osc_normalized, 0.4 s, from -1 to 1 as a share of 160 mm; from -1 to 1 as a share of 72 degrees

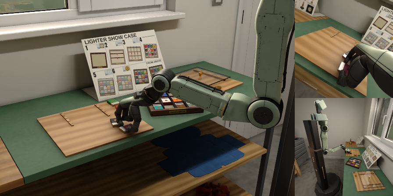R 507 -138 16, 19 18 -97, 70 -72 0, 18, tips 23 30 129, 23 81 131, 8 52 81, -14 49 72. Base. Camera 339 965 629, 7 -91 -40, -100 -8 1

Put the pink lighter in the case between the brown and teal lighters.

[-0.042, -0.062, 0.232, 0.004, -0.004, -0.072, 0.95, 0.000, 0.000, 0.000, 0.000, 0.000, 0.000, 0.000, 0.000, -0.019, 0.000, 0.005, -0.015, 0.000, 0.000, 0.000]
